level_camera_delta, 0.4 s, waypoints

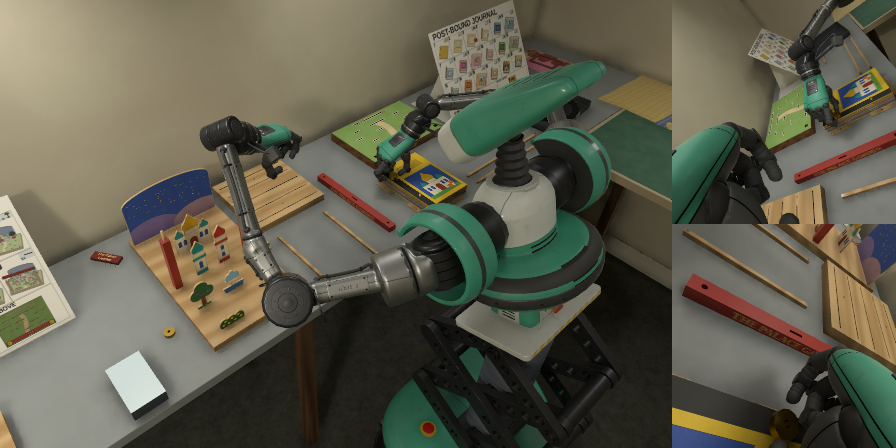R 153 959 1209, 1 100 1, -90 1 -44, 20, tips 16 22 106, 17 71 108, 6 43 73, -10 41 64, -21 39 58. L -112 730 968, 15 96 21, -56 26 -79, 17, tips 17 -24 106, 17 -69 108, 7 -43 74, -10 -40 66, -21 -39 59. Base. Camera 992, 0 68 73, 100 0 0

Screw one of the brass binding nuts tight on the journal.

R499500498499393500499t500500500i500500500m500500501r500500501l501500501 L500500500t500500500i500500500m500500499r500500500l500500499
